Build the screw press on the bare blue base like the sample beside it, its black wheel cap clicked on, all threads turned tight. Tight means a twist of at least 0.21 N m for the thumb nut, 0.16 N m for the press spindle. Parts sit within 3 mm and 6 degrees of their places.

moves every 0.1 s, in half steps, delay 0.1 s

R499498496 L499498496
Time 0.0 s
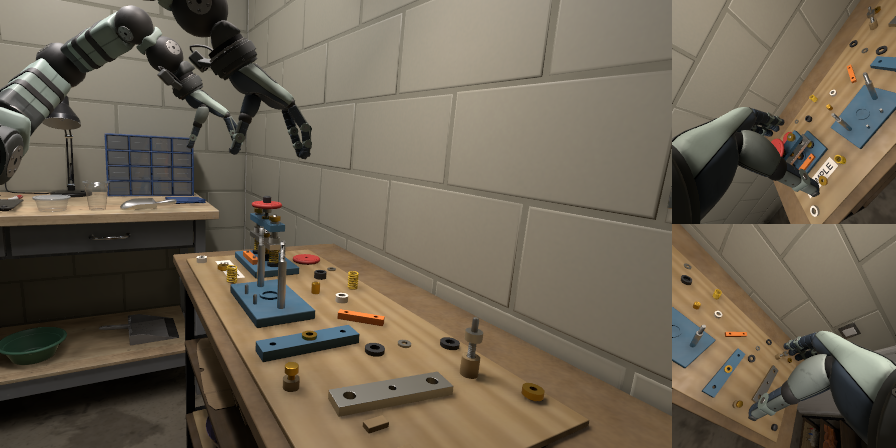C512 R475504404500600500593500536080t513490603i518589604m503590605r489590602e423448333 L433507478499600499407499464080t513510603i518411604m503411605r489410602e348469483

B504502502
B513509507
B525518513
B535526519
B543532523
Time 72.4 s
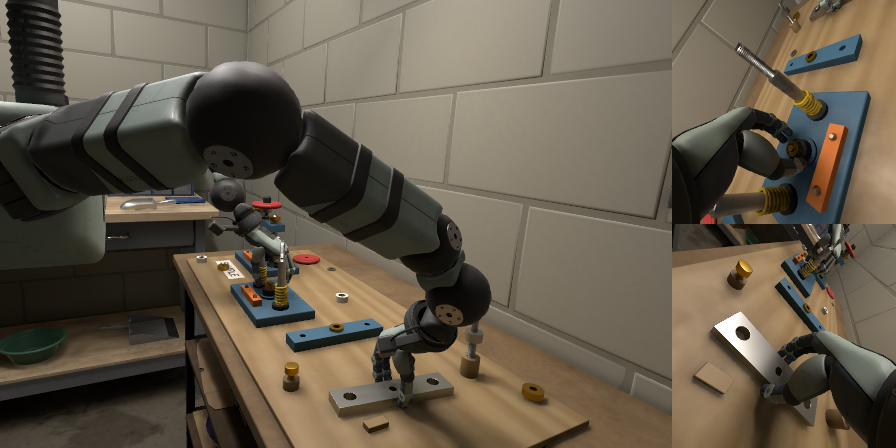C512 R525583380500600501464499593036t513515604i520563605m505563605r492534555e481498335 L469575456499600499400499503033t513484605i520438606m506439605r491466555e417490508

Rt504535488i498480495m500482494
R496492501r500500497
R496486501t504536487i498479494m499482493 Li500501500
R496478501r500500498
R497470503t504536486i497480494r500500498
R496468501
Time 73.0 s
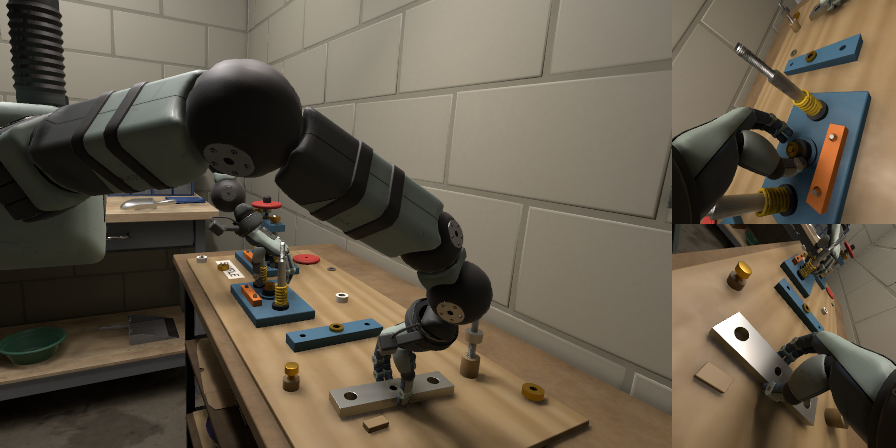C512 R525582380500600501464499593034t513515605i521561605m505561605r492534552e481497334 L469575456499600499400499503033t513484605i520438605m506438605r491466555e417490508

R496470501r500500498
hold
hold
Rr500501498
hold
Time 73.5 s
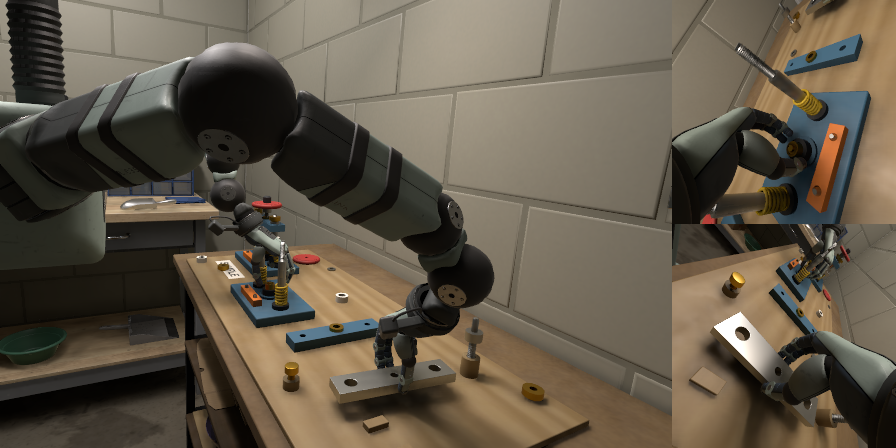C512 R525578380500600501464499593034t513515605i520561605m505561605r492534549e480495334 L469575456499600499400499503032t513484605i520439605m506438605r491466555e417490508

hold
hold
R495492504t503536486r500501499
R493492504
hold
hold
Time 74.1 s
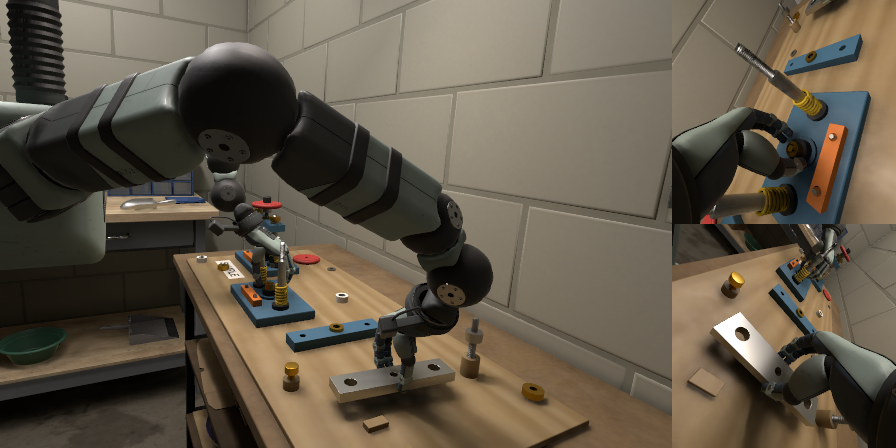C512 R525578381500600501464499593034t512515605i520561605m505562605r492535547e480495334 L469575456499600499400499503032t513484605i520439605m506438605r491466555e417490508

R493488504500502500500 L496488501
R489482512500506500500 L496472501
R482474521500510500500 L493450504
R475468527500514500500 L488432508498502501500t500501500i500498500m500499500
R469460535500520500500 L481418519498504501500t500504500i500495500m500495500e449460525
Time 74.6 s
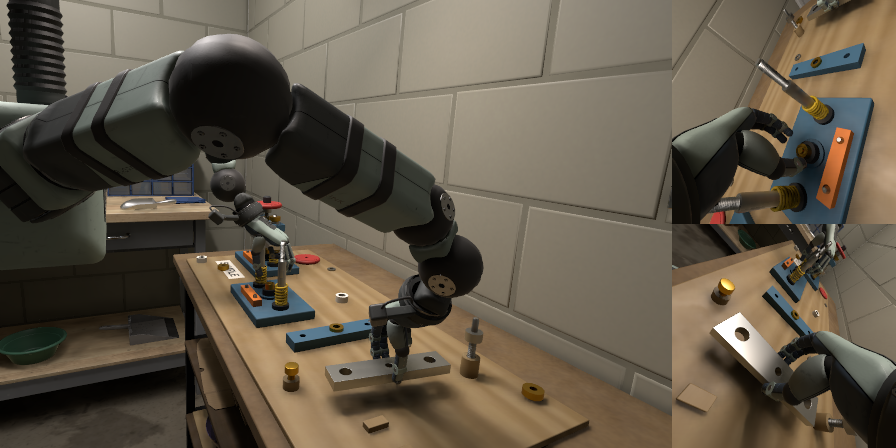C512 R523575384500600501469499595034t512515605i520561605m505562605r492536547e479494332 L469568457499600499400499503032t513484605i520439605m506438605r491466555e415486508

R464452543500524500500e482498472 L470412531496506499500
R458444552500528500500 L461412542496508499500
R455442557499530498500 L454416551494510500500
R454438559499532498500 L450418554494512500500
R454438557500532500500 L449422555494512502500
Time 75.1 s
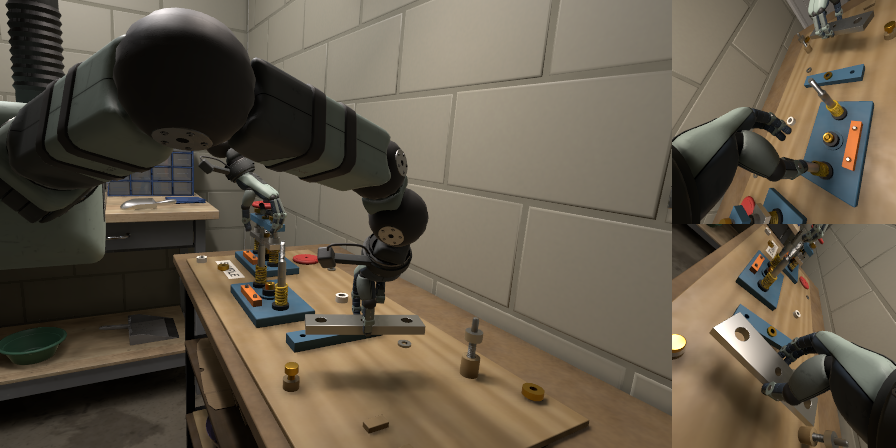C512 R512562398501600501496499600034t512515605i520561605m505562605r492536547e472492323 L459544468499600494401500511041t513487605i520434605m506434605r491466555e389476520

R454440557500532500500 L449438557492512502500
R455440557500532500500 L449460557492512502500
R454440559500532500500 L449494561492514501500
R454440559503532501500 L445522562492514501500
R452440560503532501500 L442546566492514502500
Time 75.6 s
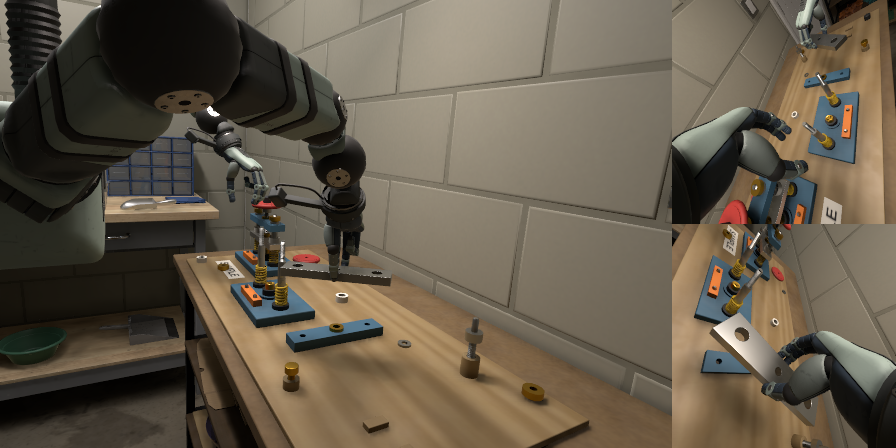C512 R502549411501600500522500598034t512515605i520561605m505562605r492536547e471486325 L448536481497599488402500522041t513487605i520434605m506434605r491466555e369482527

R454440557500532500500 L442560566494514502500
R454440557500532500500 L443566565494514502500
R454444557500532500500e496440564 L443566565492514502500
R454454559500534500500e493440574 L443564563492514502500
R454468559500534500500 L443564563493514504500
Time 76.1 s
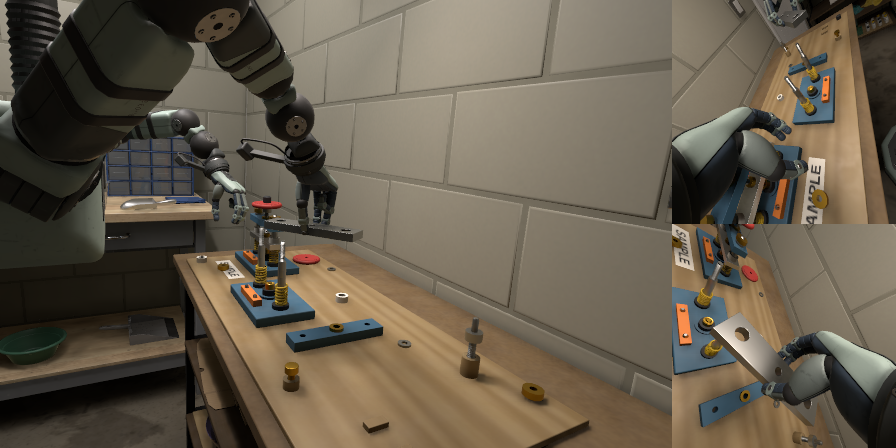C512 R490535427501600500549499587034t512515605i520561605m505562605r492536547e470472337 L433552498493598481406500534041t513487605i520434605m506434605r491466555e350500532

R452480560500534500500 L443566563495514504500
R452492560503536501500 L445564564494514502500
R450506561503536501500 L443564563492514502500
R452518560500536500500 L445562562495514504500
R455524555500534500500 L450558554495514504500
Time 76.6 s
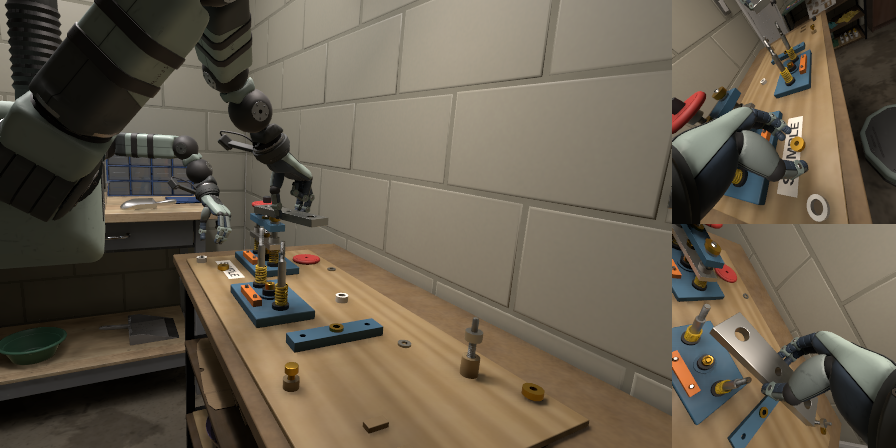C512 R477535445501600500576500565034t512515605i520561605m505562605r492536547e463456369 L417571517487596475412501547041t513487605i520434605m506434605r491466555e339511530

R461526549500530500500 L458548545497512503500
R468522538502524499500 L470534531499508503500
R475516527502518499500 L481520519499506503500
R484510516502512499500
R490506508500508500500 L497500499
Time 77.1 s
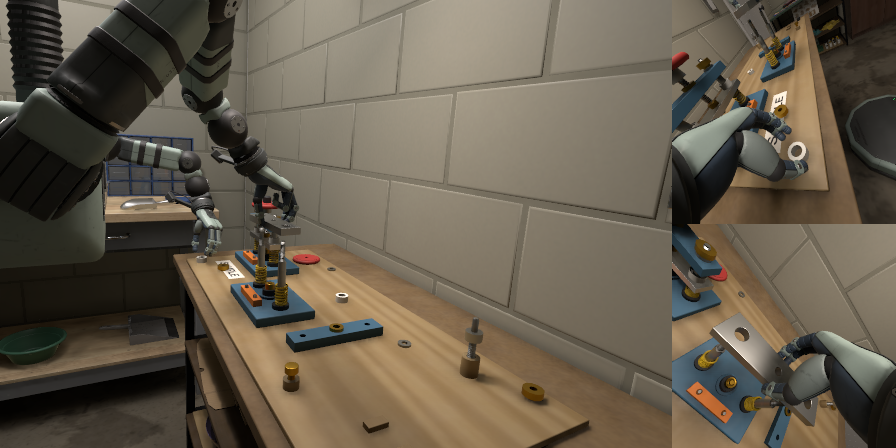C512 R470542455501600500587499549034t512515605i520561605m505562605r492536547e456455390 L410580525483595473415500553041t513487605i520434605m506434605r491466555e342511531

L499498496
hold
hold
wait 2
R500496494 L501496496
L502496493
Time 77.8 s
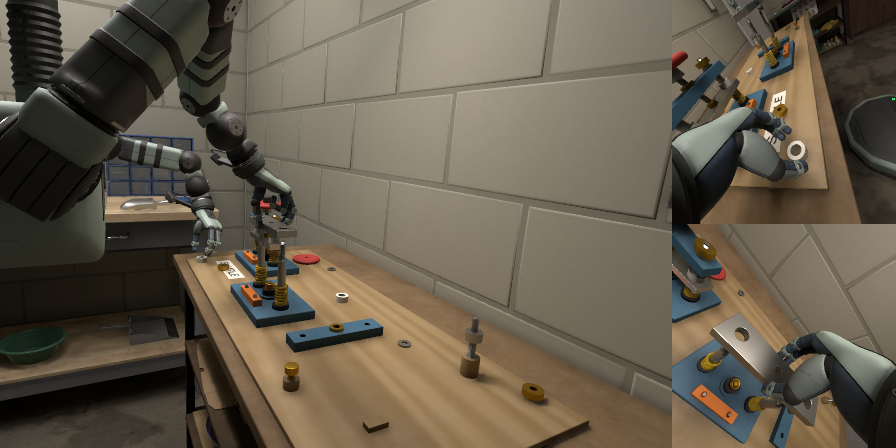C512 R469542456501600500588499547034t512515605i520561605m505562605r492536547e456455391 L410580525483595473415500553041t513487605i520434605m506434605r491466555e342511531

R500496494
hold
R499494496
hold
R499496498501502502500
R499502498501502504500
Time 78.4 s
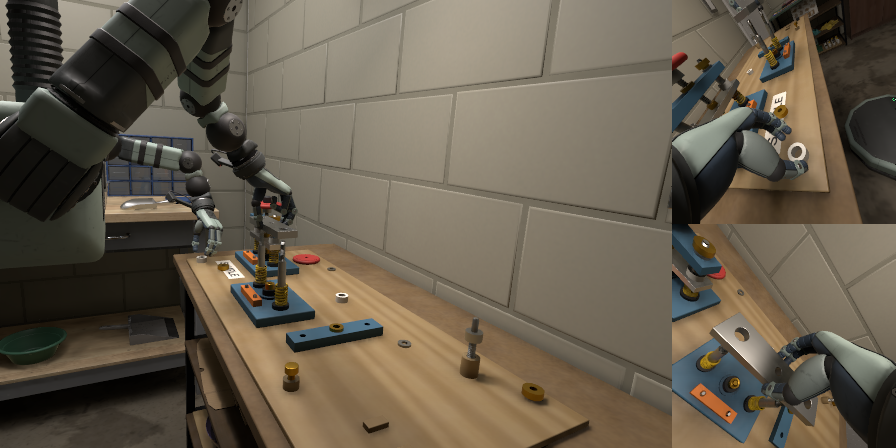C512 R470542456500600500588500547034t512515605i520561605m505562605r492536547e456455391 L411579525483595473415500553041t513487605i520434605m506434605r491466555e342511531

R501512496
R501524496501500502500
R499530496
R499532496e517524520
R497528497e516522518
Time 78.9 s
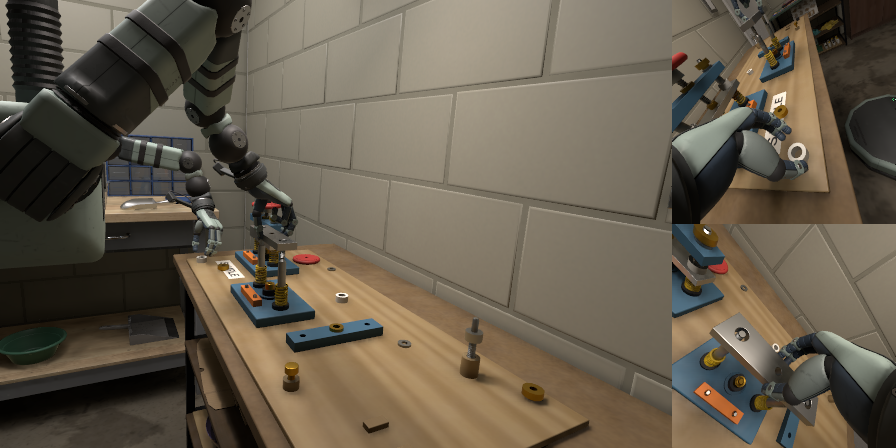C512 R470549456499600500588501547034t512515605i520561605m505562605r492536547e458458393 L411579525483595473415500553041t513487605i520434605m506434605r491466555e342511531

R499520496e509516516
R499510496e503508510
Re499504504
hold
hold
